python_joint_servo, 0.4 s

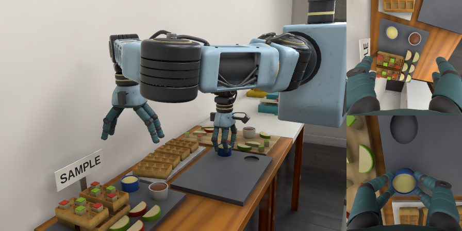R joints 89 34 -113 118 -102 69 171, 363 -90 896, 0 0 -100, -9 100 0, 37, tips 19 -26 130, 19 27 131, -19 27 131, -19 -27 131. L joints 106 76 -101 115 -85 93 -122, 417 328 1061, 0 0 -100, -95 -32 0, 112, tips 19 71 128, 19 -71 128, -19 -71 128, -19 71 128. Torso joints 757. Base. Camera -127 889 1331, 57 -78 -28, -81 -58 -4
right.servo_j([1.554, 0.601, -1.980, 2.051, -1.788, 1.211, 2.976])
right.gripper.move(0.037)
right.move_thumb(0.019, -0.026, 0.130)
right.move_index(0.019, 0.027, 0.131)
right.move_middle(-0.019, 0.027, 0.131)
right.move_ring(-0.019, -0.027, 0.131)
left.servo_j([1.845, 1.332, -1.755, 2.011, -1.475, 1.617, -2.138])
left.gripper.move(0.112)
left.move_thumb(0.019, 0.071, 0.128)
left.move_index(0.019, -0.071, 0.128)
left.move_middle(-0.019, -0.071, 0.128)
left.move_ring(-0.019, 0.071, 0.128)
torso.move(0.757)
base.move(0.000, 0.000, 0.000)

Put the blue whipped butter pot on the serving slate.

right.servo_j([1.551, 0.601, -1.983, 2.048, -1.793, 1.208, 2.976])
right.move_thumb(0.018, -0.028, 0.130)
right.move_middle(-0.019, 0.028, 0.131)
right.move_ring(-0.019, -0.028, 0.131)
left.move_index(0.019, -0.070, 0.128)
left.move_middle(-0.019, -0.070, 0.128)
